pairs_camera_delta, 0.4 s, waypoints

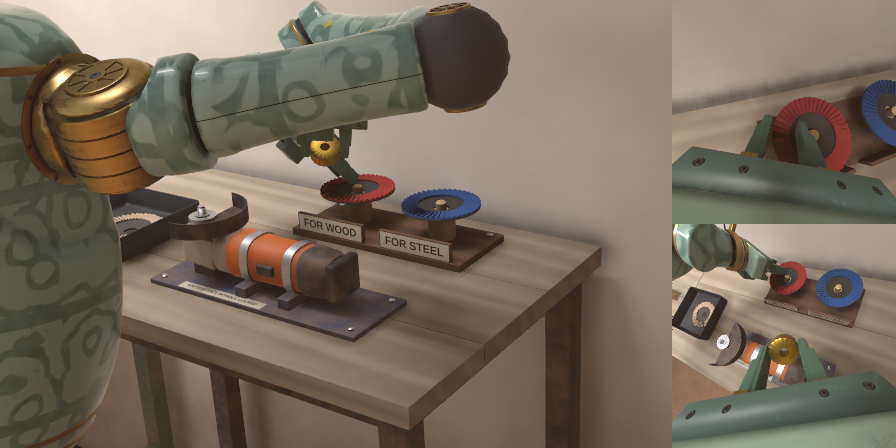R -14 -99 1397, 3 49 87, 100 4 -5, 39. L 12 -82 1705, 60 58 55, 45 32 -84, 34. Base. Camera 645, -7 -92 -38

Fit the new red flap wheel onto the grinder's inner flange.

R: position x=+0 y=+0 z=+0 grip=-10 | L: position x=+0 y=+0 z=+0 grip=-34 | base forward=+0 left=+0 turn_left=+0.0
